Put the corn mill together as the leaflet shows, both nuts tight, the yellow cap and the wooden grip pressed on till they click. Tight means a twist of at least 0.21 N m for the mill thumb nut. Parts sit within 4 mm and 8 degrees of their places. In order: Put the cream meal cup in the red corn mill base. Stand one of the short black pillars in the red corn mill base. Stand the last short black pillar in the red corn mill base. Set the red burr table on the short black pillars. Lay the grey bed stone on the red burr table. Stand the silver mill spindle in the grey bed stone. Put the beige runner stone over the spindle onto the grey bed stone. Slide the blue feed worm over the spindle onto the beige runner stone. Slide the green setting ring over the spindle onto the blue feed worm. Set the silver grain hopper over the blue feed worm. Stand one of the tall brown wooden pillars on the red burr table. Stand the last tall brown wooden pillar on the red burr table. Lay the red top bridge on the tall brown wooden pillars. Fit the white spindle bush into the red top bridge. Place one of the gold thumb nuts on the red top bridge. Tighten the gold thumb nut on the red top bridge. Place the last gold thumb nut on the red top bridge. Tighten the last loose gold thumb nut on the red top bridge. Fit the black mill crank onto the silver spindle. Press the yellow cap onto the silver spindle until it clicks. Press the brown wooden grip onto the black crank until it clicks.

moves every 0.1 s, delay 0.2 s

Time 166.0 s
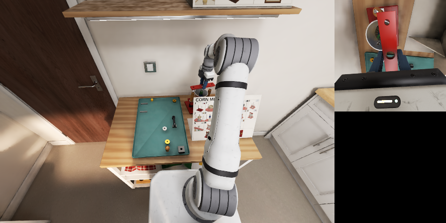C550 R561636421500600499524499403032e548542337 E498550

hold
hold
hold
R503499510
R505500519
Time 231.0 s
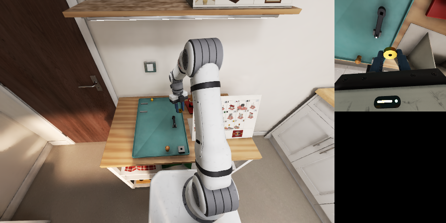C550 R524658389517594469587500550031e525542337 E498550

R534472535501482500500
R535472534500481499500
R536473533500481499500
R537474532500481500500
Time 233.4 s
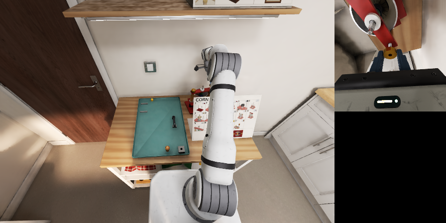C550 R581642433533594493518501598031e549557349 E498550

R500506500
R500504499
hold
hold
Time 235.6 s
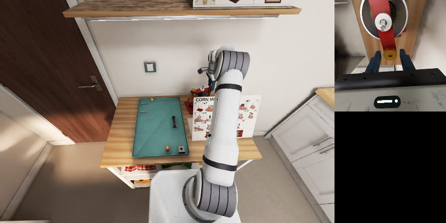C550 R581646433514599502482500598044e554555347 E498550

R500500499498489507500
R500500499498490505500
R500500500499482502500
R499500500499473500500
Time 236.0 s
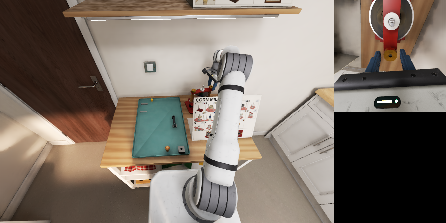C550 R581647433502600501463500593044e557558348 E498550

R500500500500473500500
R500500500500476500500
R500499499500474500500
R500499499500471500500
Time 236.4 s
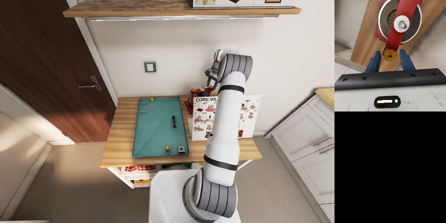C550 R581647433500600499435500576044e558559348 E498550

R500500500500480500500
hold
R500500500
R500499500500500500460
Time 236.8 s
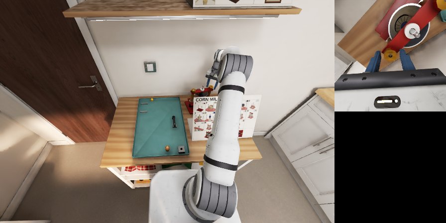C550 R581647433500600499413500549044e558558348 E498550

R500499499500500500460
R500500500500501500460
R500500500500501500463
hold
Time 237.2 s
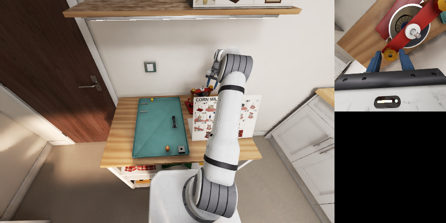C550 R581647433500600499412500548037e558558348 E498550

hold
R500500500500502500500
R500500500500514500500
R500501500500528500500
R500501500500541500500
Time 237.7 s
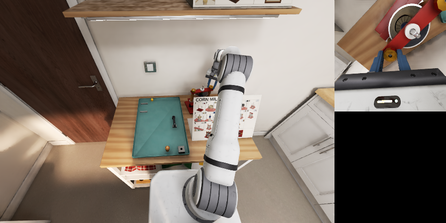C550 R581647433500600499413500549030e558559348 E498550

R500501500500550500500
R500501500500555500500
R500501499500556500500
R500501499500556500500
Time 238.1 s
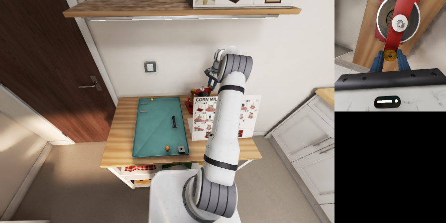C550 R581647433500600499451501587030e558559348 E498550

R500501499500556500500
R500501499500556500500
R500501499500555500500
R500501499500555500500
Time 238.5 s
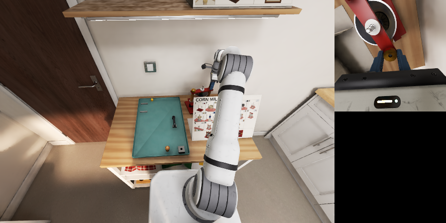C550 R580647433500600499531501595030e558558348 E498550

R500501499500556500500
R500501499500556500500
R500501499500556500500
R500501499500556500500
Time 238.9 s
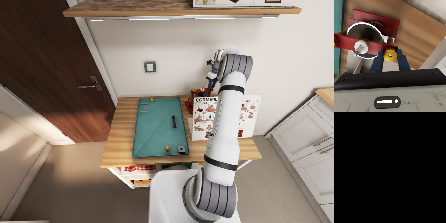C550 R580647433500600500590500543030e558559348 E498550

R500501499500556500500
R500501499500556500500
R500501499500556500500
R500501499500556500500
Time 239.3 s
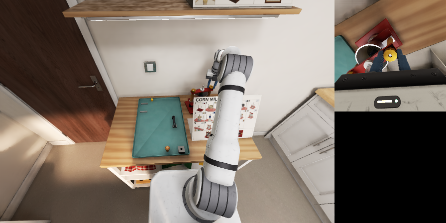C550 R581647433500600500593500464030e558558348 E498550

R500501499500555500500
R500501499500555500500
R500501499500556500500
R500501499500556500500
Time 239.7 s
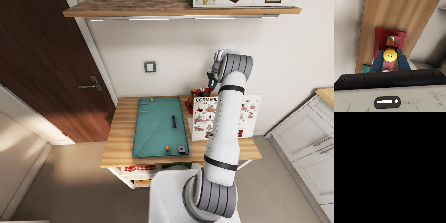C550 R581647433500600500538500407030e558558348 E498550

R500501499500556500500
R500501499500556500500
R500501499500556500500
R500501500500556500500
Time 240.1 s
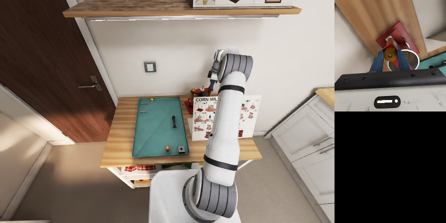C550 R581647433500600500458500409030e558558348 E498550

R500501500500554500500
R500501500500547500500
R500501500500537500500
R500501500500521500500
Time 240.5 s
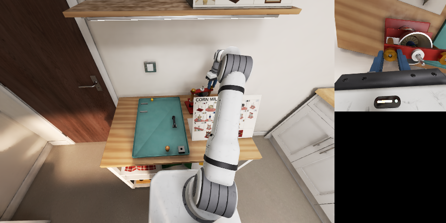C550 R581647433500600499405500467030e558559349 E498550

hold
R500501500500501500500
hold
R500501500500500500515
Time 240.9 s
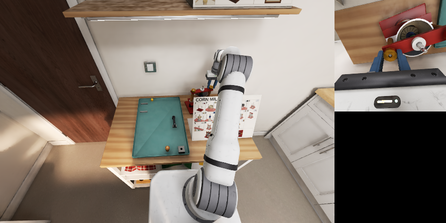C550 R581647433500600499400500502030e558559348 E498550

R500501500500499500512
hold
hold
R500499500500499500500
R500499500500492500500
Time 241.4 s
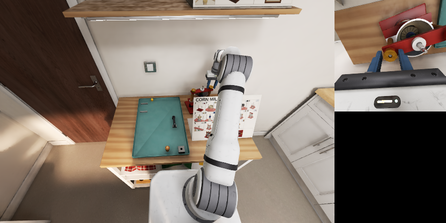C550 R581647433500600499400500502042e558559348 E498550

R500498500500483500500
R500499500500467500500
R500499500500453500500
R500500499500446500500
